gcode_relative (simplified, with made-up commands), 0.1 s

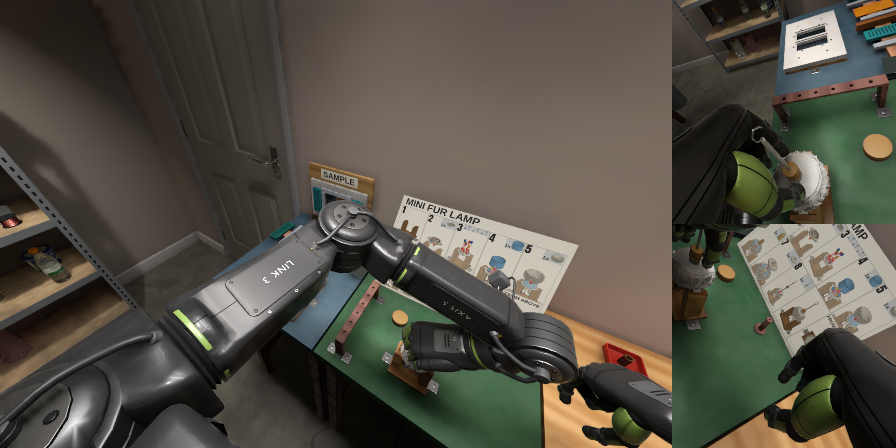R 373 -247 174, -1 0 -100, 85 53 -1, 15, tips 15 26 124, 15 68 125, 7 44 74, -10 40 66, -22 39 59. L 390 -11 139, 26 7 -96, 25 -97 0, 19, tips 15 -23 124, 15 -71 126, 7 -43 74, -10 -41 66, -21 -39 60. Base. Camera 100 37 633, 71 37 -61, 46 -89 0

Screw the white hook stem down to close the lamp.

T1 G91 G1 X0.0 Y0.0 Z0.0 A0.0 B0.0 C0.0 S14.2
T2 G91 G1 X0.1 Y-0.6 Z0.2 A0.0 B0.0 C10.3 S19.5
